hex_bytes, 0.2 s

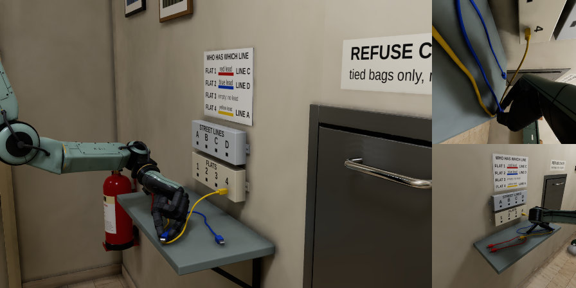R -124 406 1004, -7 67 -74, 98 -10 -18, 0, tips 18 43 148, 22 69 150, 8 52 78, -13 50 70. Camera 434, 0 18 98, 100 0 0

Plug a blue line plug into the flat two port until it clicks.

7F77EF6AB6D482D6F2FFF8008008008008008008018097EF8008077F2
